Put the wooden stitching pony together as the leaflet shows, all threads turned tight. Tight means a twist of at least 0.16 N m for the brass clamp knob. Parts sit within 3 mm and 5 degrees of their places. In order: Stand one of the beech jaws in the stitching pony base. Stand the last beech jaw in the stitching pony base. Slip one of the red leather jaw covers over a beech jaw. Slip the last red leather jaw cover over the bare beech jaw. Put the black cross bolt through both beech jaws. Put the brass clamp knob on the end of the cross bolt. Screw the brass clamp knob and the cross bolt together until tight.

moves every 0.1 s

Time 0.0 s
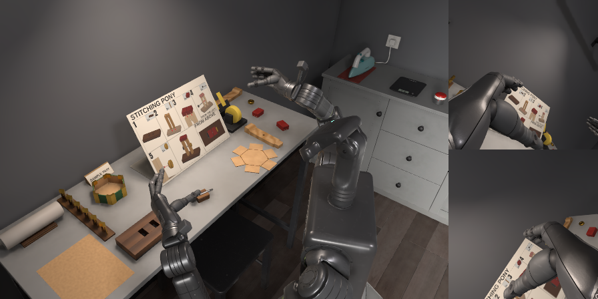C538 R527655545402508517517500599096t515488623i521606624m504606625r487607622l472604602e607706554 L470682437538497593588531465096t515512623i521394624m504394625r487393622l472396602e504759356

R500499499 L500500499
hold
Li501500500r500511501l500502501
L499499499i502500500m501500500r500542494l502524507
Li502500500m502500500r502563467l506554496
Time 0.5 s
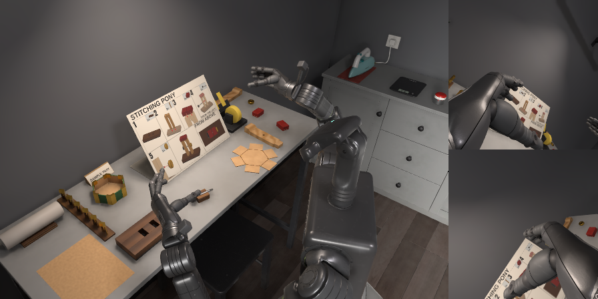C538 R527655545402508516517500599096t515488623i521606624m504606625r487607622l472604602e607706554 L470682437538497593588531465096t515512623i523395624m505394625r487425619l473413608e504759356

R499499498 Lr503549448l507560468
Lr502521458l505536455
Ll501510466
Ll500499485
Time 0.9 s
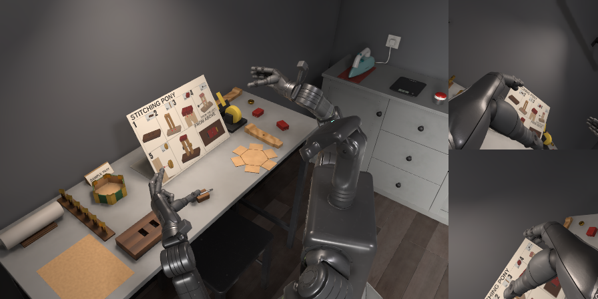C538 R527655545402508517517500599096t515488623i521606624m504606625r487607622l472604602e607706554 L470682437538497593588531465096t515512623i523394624m506394625r490461570l479462564e504759356

Lr500500498l500499496
Lr500500498l500499497
Ri501500500r500489501l500498501 Lr500500498
Ri502500500m501500500r500458494l502476507 Lr500500498
Rm502500500r502437467l506446496
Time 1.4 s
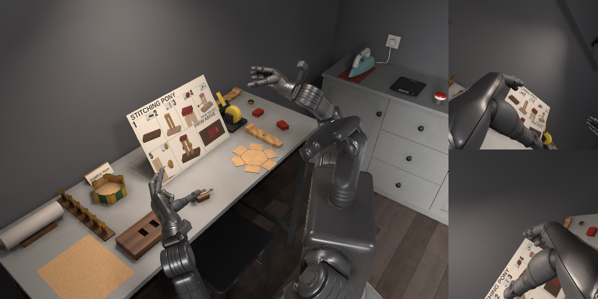C538 R527655545402508516517500599096t515488623i522605624m504606625r487588622l472596606e607706554 L470682437538497593588531465096t515512623i523394624m506394625r490461568l478461560e504759356

Rm502500500r503451448l507440468 Lr500499499l501500500
Ri501500500l505464455 Lr500499499
Rl501490466
Rl500501485
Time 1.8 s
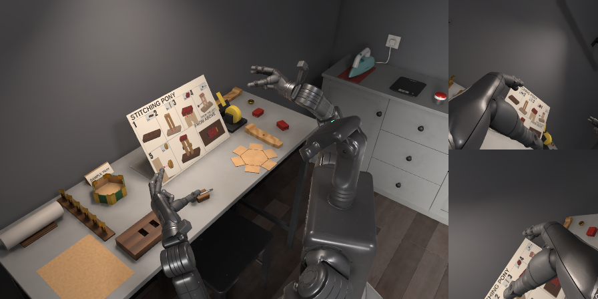C538 R527655545402508516517500599096t515488623i524605624m506606625r490539571l479538566e607706554 L470682437538497593588531465096t515512623i523394624m506394625r490460566l479461560e504759356

Rr500500498l500501496
R500496499r500501496l500501497 L500497498e500496496
R501489499r500501496e497494500 L501489498e500486490
R501480498r500500498e495486500 L501480498e500475486
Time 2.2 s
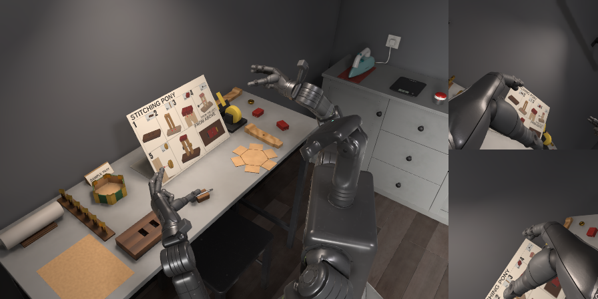C538 R527653545402508516516500599096t515488623i524605624m506606625r490540567l478539560e606704554 L470680437538497592588531465096t515512623i523394624m506394625r490460566l479461560e503756354

R501473498r500500499e495479501 L500473499e499468486
R500470499e497474500 L499471499e498466488
R499472499e497474500 L499472499e498468489
R498476499e496479500 L499477499e500472491
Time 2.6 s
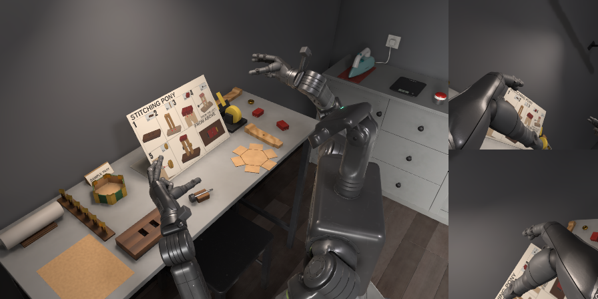C538 R527642545402508517517500599096t515488623i524605624m506606625r490540566l478539559e605694554 L470669437538497592588531465096t515512623i523394624m506394625r490460566l479461560e503743349

R498480499e493485500 L499481499e502475491
R498485499e485494500 L498486499e506478491
Re483503500 Le504487492
hold
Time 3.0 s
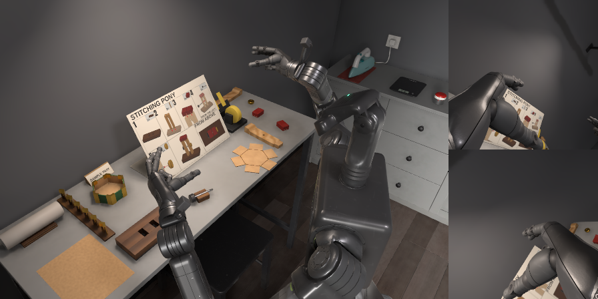C538 R527636545402508517517500599096t515488623i524605624m506606625r490540566l478539559e600691554 L470663437538497593588532465096t515512623i523394624m506394625r490460566l479461560e504734346

hold
hold
hold
hold
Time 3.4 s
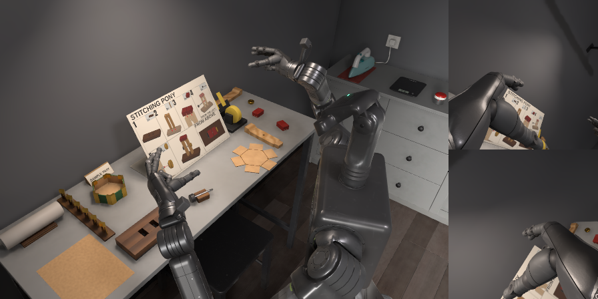C538 R526637545402508516516500599096t515488623i524605624m506606625r490540566l478539559e599692554 L470663437538497593588531465096t515512623i523394624m506394625r490460566l479461560e504735346

B500505497
B499518488
B499534477
B499545470
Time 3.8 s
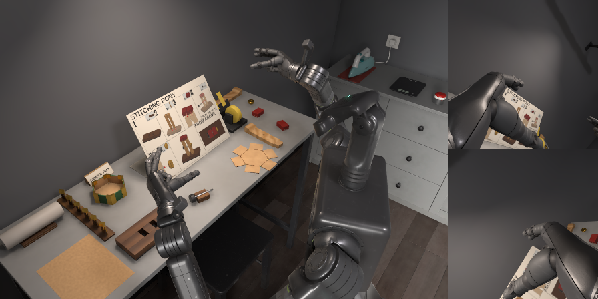C538 R529637543402508519520501598096t515488623i524605624m506606625r490540566l478539559e603690547 L469663436541497591587531462096t515512623i523394624m506394625r490460566l479461560e500735341

B499547470
B499538476
B500523485
hold
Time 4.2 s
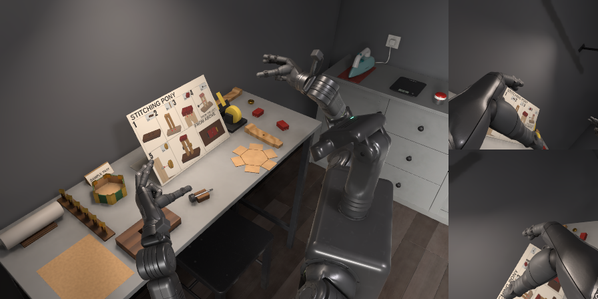C538 R533635524404508527527499596096t515488623i524605624m506606625r490540566l478539559e607692529 L465663423547496588584531456096t515512623i523394624m506394625r490460566l479461560e491735332

hold
hold
hold
hold
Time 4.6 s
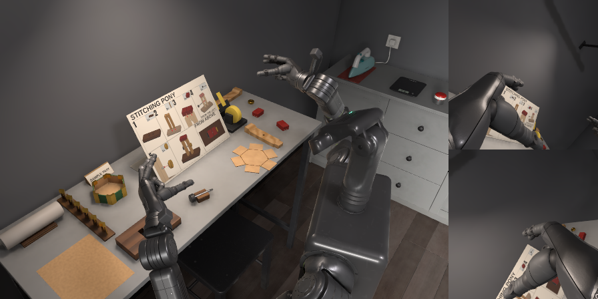C538 R534637531404508527527500596096t515488623i524605624m506606625r490540566l478539559e607692530 L466663429547497588584531456096t515512623i523394624m506394625r490460566l479461560e491735333

hold
hold
hold
R500500503
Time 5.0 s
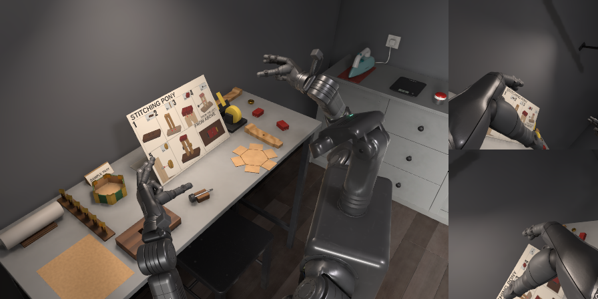C538 R534636528404508527527500596096t515488623i524605624m506606625r490540566l478539559e607692529 L466663426547497588584531456096t515512623i523394624m506394625r490460566l479461560e491735332

hold
R499500500t500503501i500494501m500497500
R497505506499501497500t500508501i500489501m500492500
R493512516497501494500t500512501i500486500m500488500
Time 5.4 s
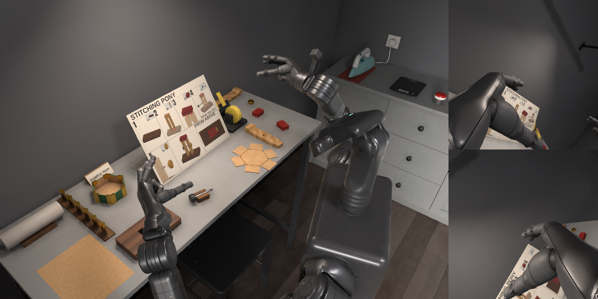C538 R533637530404509527527500596094t515491624i524598625m506603625r490540566l478539559e607692529 L466663427547497588584531456096t515512623i523394624m506394625r490460566l479461560e491735332

R490520529494502491500t500512500i500488500m500488500
R488527537492503489500t500511500i500495500m500488500
R489532540492504488500t500506500i500495500m500494500
R491535538493504487500t500506500m500495500
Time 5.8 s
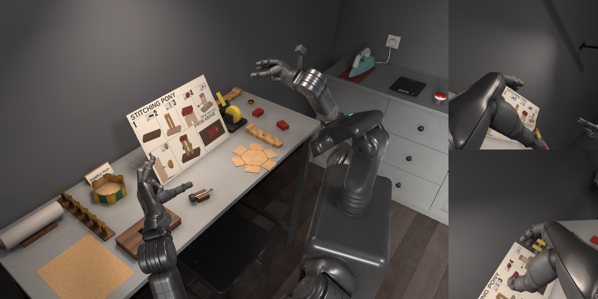C538 R529648544408525529531505595067t515506624i524587625m506588625r490540566l478539559e605699529 L466663427547497588584531456096t515512623i523394624m506394625r490460566l479461560e491735332

R492538534493505487500t500505500i500498500m500499500
R494541532492506487500t500513499i500495500m500494499r500501498l501500498e505507497
R495542530492507487500t500502500i500498500m500499500r500501500l501500500
R495543529492507486500t500497500i500501500m500499500r500500501
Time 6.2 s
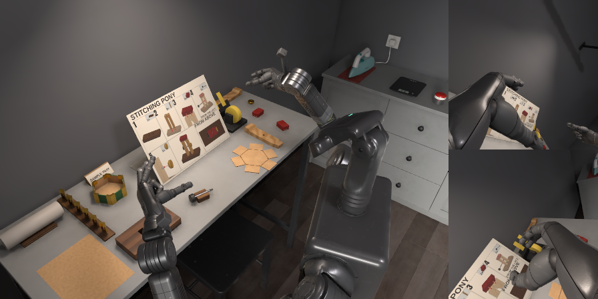C538 R527666558416545531539509592053t515515624i524582625m506584625r490541565l479539558e606704527 L466663427547497588584531456096t515512623i523394624m506394625r490460566l479461560e490735332

R496543528493507485500i500502500l500500501
R497544528493507485500
R498544528492506486500
R499544528492506487500e502493501
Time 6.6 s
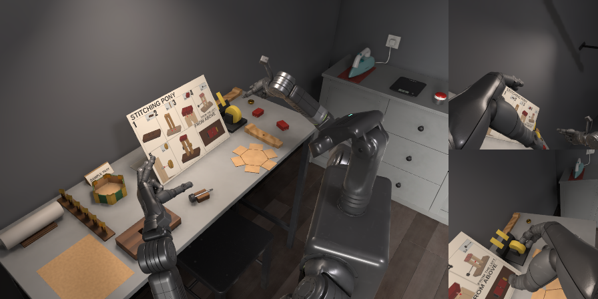C538 R526685570430564532549510587060t515509624i524584625m506584625r490540566l479539559e607703527 L466663427547497588584531456096t515512623i523394624m506394625r490460566l479461560e490735332

R501544528493507486500
R503544527493507486500
R504544527493507486500
R505545527493506486500
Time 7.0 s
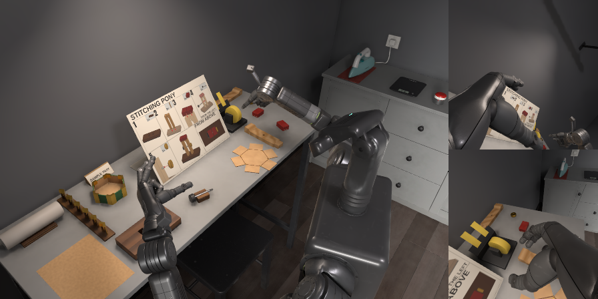C538 R528705582447579530558508581060t515509624i524584625m506584625r490540566l479539559e605701528 L466663427547497588584531456096t515512623i523394624m506394625r490460566l479461560e491735332

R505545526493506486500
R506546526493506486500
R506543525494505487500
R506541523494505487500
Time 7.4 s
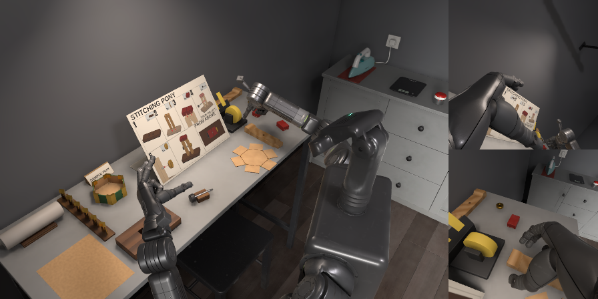C538 R531724593466591525566504575060t515509624i524584625m506584625r490540566l479539559e597705528 L466663427547497588584531456096t515512623i523394624m506394625r490460566l479461560e491735332

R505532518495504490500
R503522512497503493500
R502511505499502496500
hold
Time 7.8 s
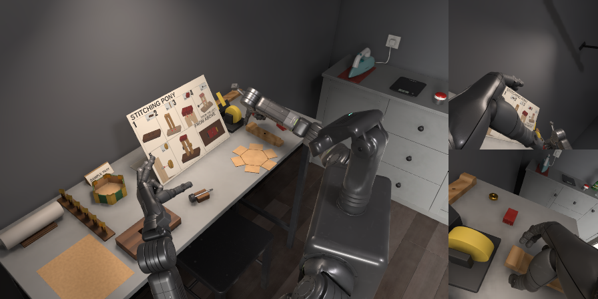C538 R532735599478595521569501572060t515509624i524584625m506584625r490540566l479539559e590708527 L466663427547497588584531456096t515512623i523394624m506394625r490460566l479461560e491735332

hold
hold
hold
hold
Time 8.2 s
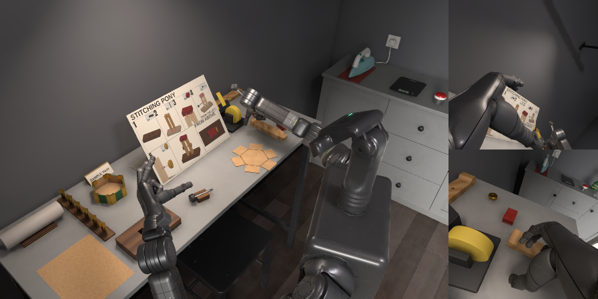C538 R533735598478595521569500572060t515509624i524584625m506584625r490540566l479539559e590708527 L466663427547497588584531456096t515512623i523394624m506394625r490460566l479461560e491735332

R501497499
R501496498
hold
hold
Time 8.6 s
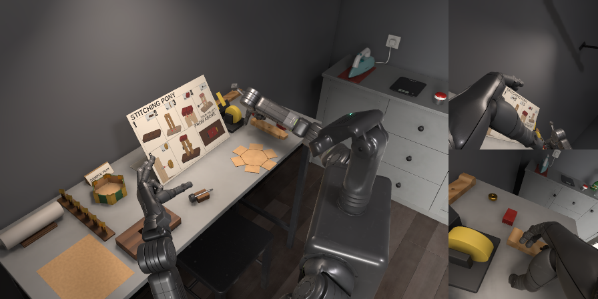C538 R533735598478595521569500572060t515509624i524584625m506584625r490540566l479539559e590708527 L466663427547497588584531456096t515512623i523394624m506394625r490460566l479461560e491735332

hold
R505499508
R510499518
R515498527
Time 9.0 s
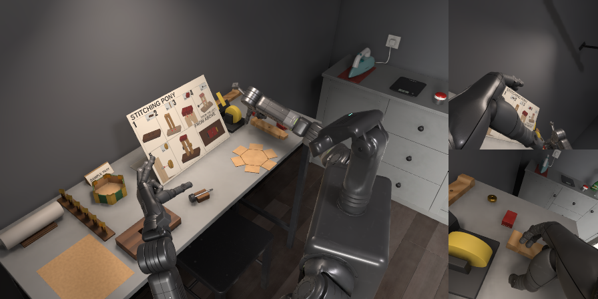C538 R534735602478595521569500572060t515509624i524584625m506584625r490540566l479539559e590707527 L466663427547497588584531456096t515512623i523394624m506394625r490460566l479461560e491735332

R517498530
R516498527
R512498519
R506498509
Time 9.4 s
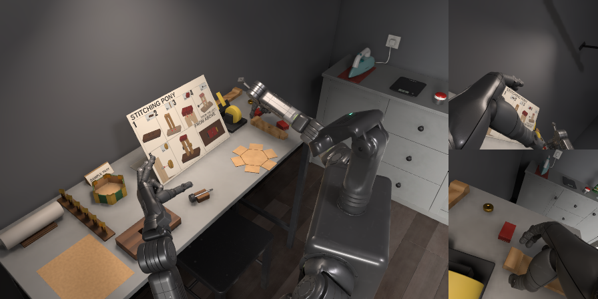C538 R540735613478595521569501572060t515509624i524584625m506584625r490540566l479539559e588705528 L466663427547497588584531456096t515512623i523394624m506394625r490460566l479461560e491735332

R502498503501501500500
hold
hold
hold
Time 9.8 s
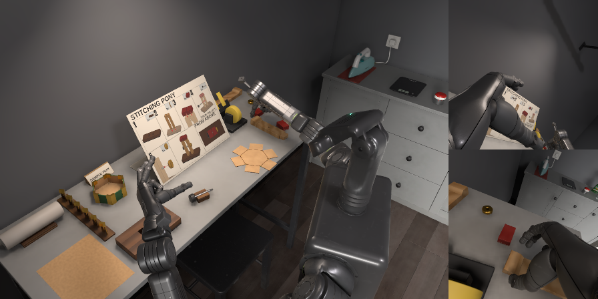C538 R541735614478595521570500572060t515509624i524584625m506584625r490540566l479539559e587705528 L466663427547497588584531456096t515512623i523394624m506394625r490460566l479461560e491735332

R500506499
R500514499
R499520500
R499520500t500504500i500497500m500497500
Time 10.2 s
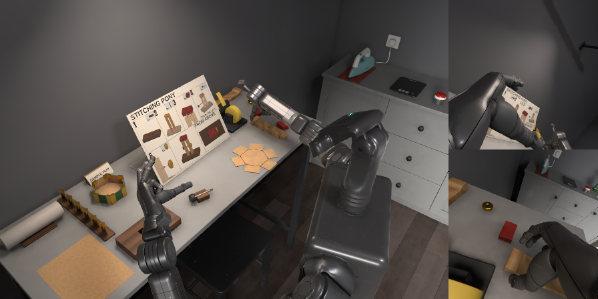C538 R541740614478595522570500572060t515509624i524584625m506584625r490540566l479539559e587706528 L466663427547497588584531456096t515512623i523394624m506394625r490460566l479461560e491735332

R499517500t500506500i500495500m500495500e500503499
R500512499i500495500m500495500
R500505499t500505500i500495500m500495500
Rt500504500i500495500m500495500
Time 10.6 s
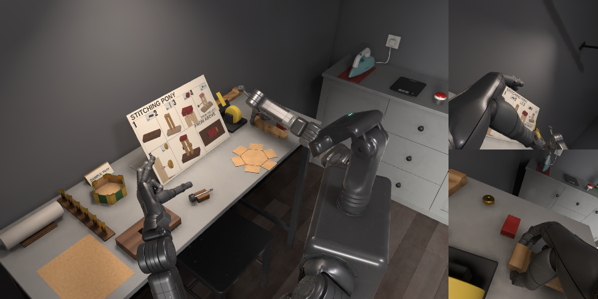C538 R540746615478595522570500572048t515515624i524579625m506579625r490540566l479539559e587708527 L466663427547497588584531456096t515512623i523394624m506394625r490460566l479461560e491735332

Rt500504500i500495500m500495500
R501498499t500504500i500495500m500495500
Rt500505500i500498500m500498500r500500499
Rt501521496i499491498m500491497r500500497l500500498
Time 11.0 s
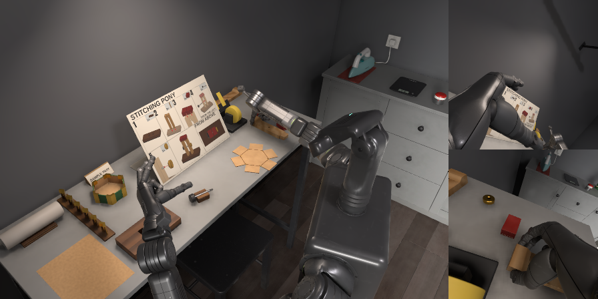C538 R540746615478595522570500572042t515517625i524575625m506575626r490540566l479539559e587708527 L466663427547497588584531456096t515512623i523394624m506394625r490460566l479461560e491735332

Rt503535489i498484496m500485494
R501497499t504539486i498481495m500482493r500500497l501500497
R500490498t504539486i498479495m499480493r500500497
R500480498r500500497l501501498
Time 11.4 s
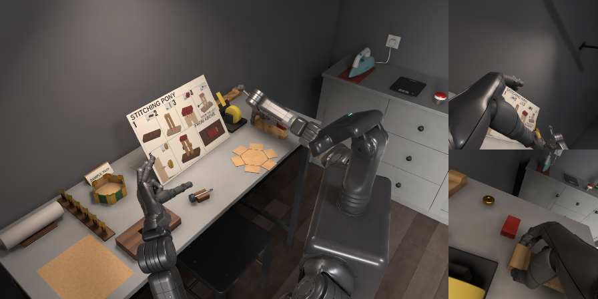C538 R540744615478595521570500571039t515520624i523574625m506575625r490540562l479539556e587707527 L466663427547497588584531456096t515512623i523394624m506394625r490460566l479461560e491735332

R501471498r500500497l500500498
R501468499r500500497l500500498
R501478499
R501490499r500501497l500501498
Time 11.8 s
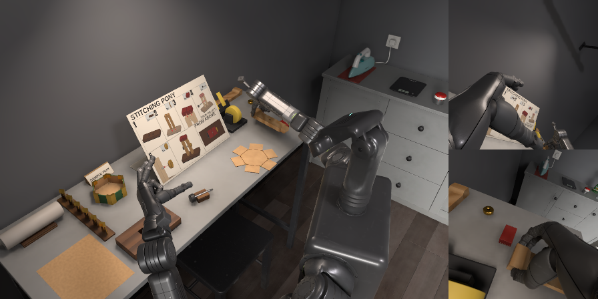C538 R540735615478595522570500572039t515520624i523574625m506575625r491540559l479540554e586704528 L466663427547497588584531456096t515512623i523394624m506394625r490460566l479461560e491735332

hold
hold
R493495489500498502500r499501499l500501499
R486491477499496504500
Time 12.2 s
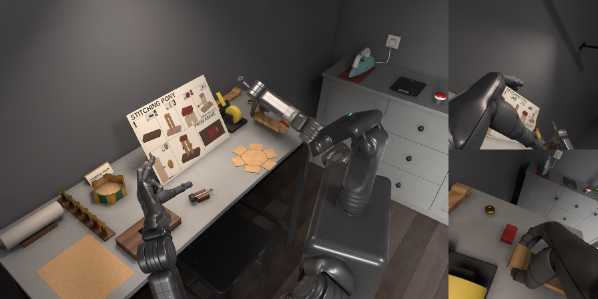C538 R538734612476595521569501573039t515520624i523574625m506575625r490541557l478541552e587704528 L466663427547497588584531456096t515512623i523394624m506394625r490460566l479461560e491735332

R478488465498494507500
R473486459497493509500t503538486r500502499l500501499
R469485455497492510500
R468485455497492510500e508504498
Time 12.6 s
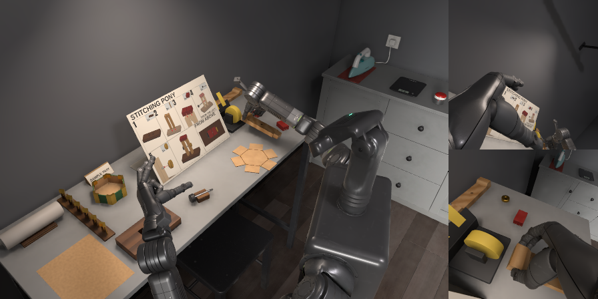C538 R527729596463591515560511579039t515520624i523574625m506575625r490543556l478542551e592707528 L466663427547497588584531456096t515512623i523394624m506394625r490460566l479461560e491735332

R467486455498491511500
R468487455498491512500
R467488454498491513500
R467487455498491513500
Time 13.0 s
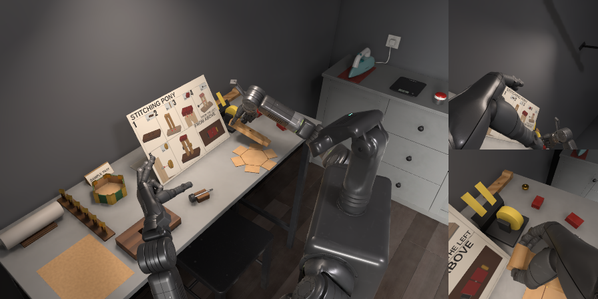C538 R513724578446584508548522585039t515520624i523574625m506575625r490543556l478542551e594710526 L466663427547497588584531456096t515512623i523394624m506394625r490460566l479461560e491735332

R467487455499491513500
R468487455499491513500
R468487454498491513500e493513494
R469486454498491514500e491512494
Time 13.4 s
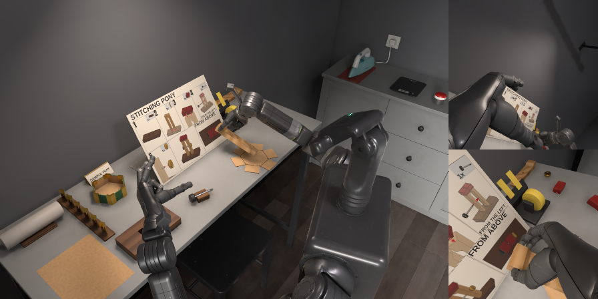C538 R499719560431573499532531589039t515520624i523574625m506575625r490543556l478542551e591715524 L466663427547497588584531456096t515512623i523394624m506394625r490460566l479461560e491735332

R470486454498491514500e489513493
R470486454498491513500e486515492
R470486454498491513500e483514491
R470485453498491513500
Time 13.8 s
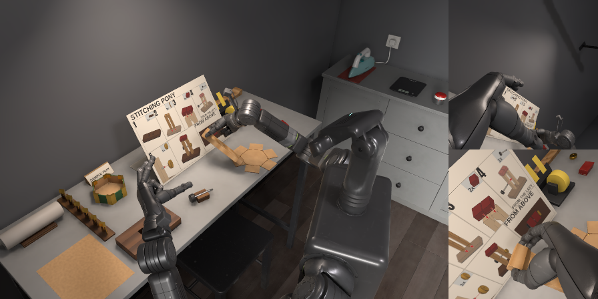C538 R486713541420558488514538591039t515520624i523574625m506575625r490543556l478542551e585721521 L466663427547497588584531456096t515512623i523394624m506394625r490460566l479461560e491735332

R471485453498491513500
R471485453498491512500
R471486453498490513500
R471485453498490513500e480513487
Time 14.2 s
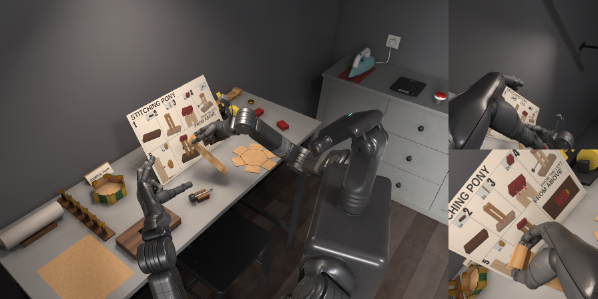C538 R473707522413543476495541591039t515520624i523574625m506575625r490543556l478542551e576727516 L466663427547497588584531456096t515512623i523394624m506394625r490460566l479461560e491735332

R472486453497490513500e481512486
R472486453497490514500e480513484
R471487454497489514500
R471488453498489515500
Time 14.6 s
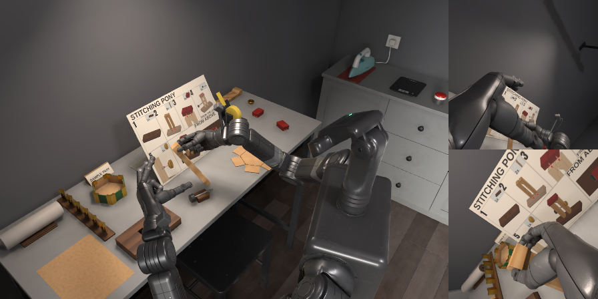C538 R461701503411525462474542587039t515520624i523574625m506575625r490543556l478542551e568732509 L466664427547497588584531456096t515512623i523394624m506394625r490460566l479461560e491735332

R471488453497489515500
R471491452497489516500
R472491453497489516500e484514475
R473492453497489517500e486513475
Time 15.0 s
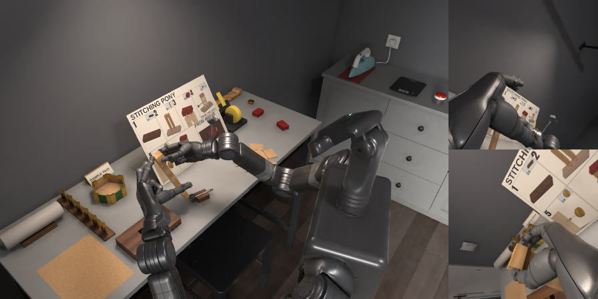C538 R449697483415504448452537580039t514520624i523574625m506575625r490543556l478542551e560739499 L466663427547497588584531456096t515512623i523394624m506394625r490460566l479461560e491735332

R473492453497489517500e485511474
R473493452496489517500e483511472
R473493452496490517500e482509471
R474495453497490516500
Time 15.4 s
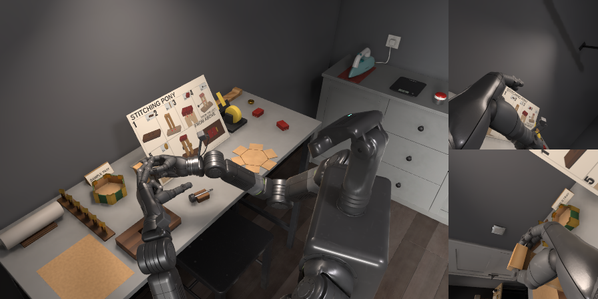C538 R438694463425481436433527570039t514520624i523574625m506575625r490543556l478542551e553743488 L466664427547497588584531456096t515512623i523394624m506394625r490460566l479461560e491735332

R478500458498491514500
R483507468498493511500
R491514482498496506500
R498517494
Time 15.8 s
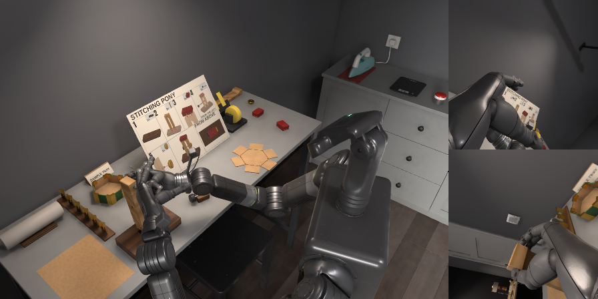C538 R432697452434471431425519563039t514520624i523574625m506575625r490543556l478542551e549744480 L465663426547497588584531456096t515512623i523394624m506394625r490460566l479461560e491735332

R502513500500500501500
hold
hold
hold
hold
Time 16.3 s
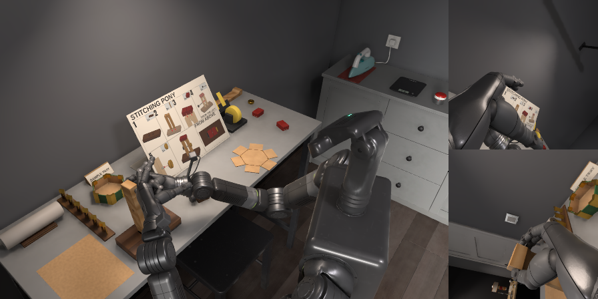C538 R432700452434471431425519563039t514520624i523574625m506575625r490543556l478542551e551746480 L466663426547497588584531456096t515512623i523394624m506394625r490460566l479461560e491735332

hold
hold
R502498501
hold
R501499501
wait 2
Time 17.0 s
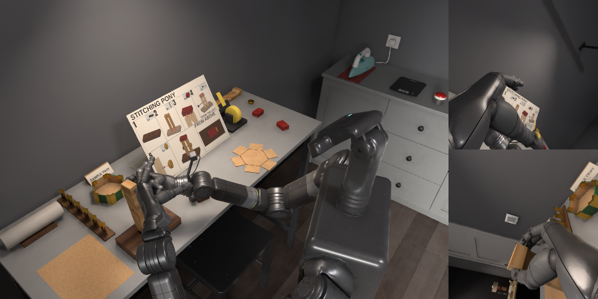C538 R432700452434471431425519563039t514520624i523574625m506575625r490543556l478542551e551745480 L466663426547497588584531456096t515512623i523394624m506394625r490460566l479461560e491735332

R501501502498500499500t505538486i498479494
R501503503496500499500
R502504502496500499500
R501504501
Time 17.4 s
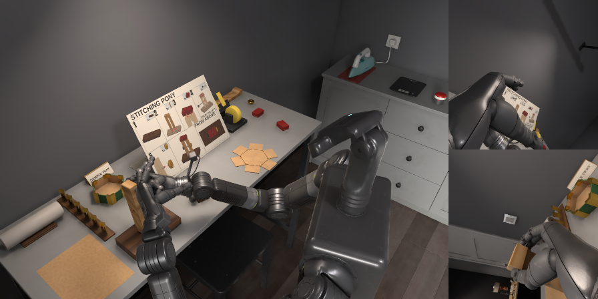C538 R432701453434469432425522563039t515520624i523574625m506575625r490543556l478542551e551746479 L466663427547497588584531456096t515512623i523394624m506394625r490460566l479461560e491735332

R500502501500500501500
R500501501502500502500
R506499496504500505500
R512500491506500508500
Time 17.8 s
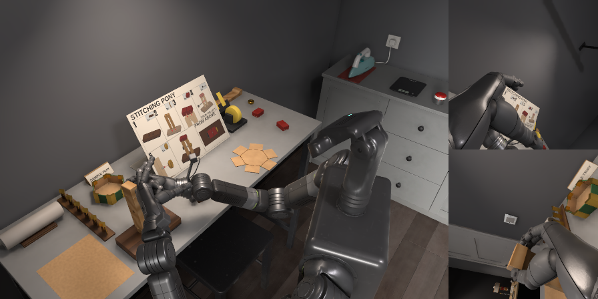C538 R432702453434469431425520563039t515520624i523574625m506575625r490543556l478542551e552746480 L466663426547497588584531456096t515512623i523394624m506394625r490460566l479461560e491735332

R516502488508500509500
R515503489508500509500
R511502492505500506500
hold
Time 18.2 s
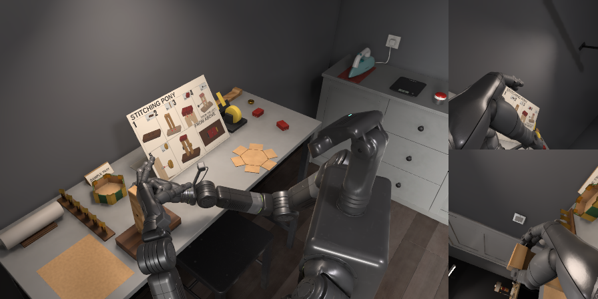C538 R438703448438468428423503564039t515520624i523574625m506575625r490543556l478542551e556749479 L466663426547497588584531456096t515512623i523394624m506394625r490460566l479461560e491735332

hold
hold
hold
R501502500
R501505500
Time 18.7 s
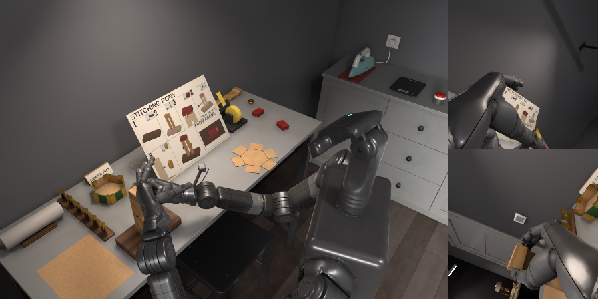C538 R438704448438468428423503564039t515520624i523574625m506575625r490543556l478542551e557749479 L466663427547497588584531456096t515512623i523394624m506394625r490460566l479461560e491735332

R501506500
R501505501500501501500t503530491i499484496m500485495
R501503501t501511498i500494499m500495499
R501501500t500499500i500501500m500501500
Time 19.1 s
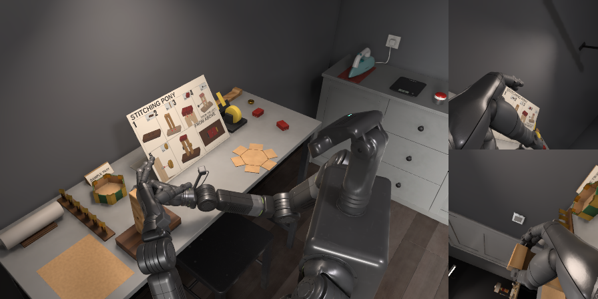C538 R437706448438468428424503565040t515519624i524574625m506575625r490543556l478542551e557750478 L466663427547497588584531456096t515512623i523394624m506394625r490460566l479461560e491735332

Rt500499500
Rt500499500i500502500m500502500
Rt500499500i500502500m500502500
R502498501t500495500i500506500m500505500r500499501l500499501
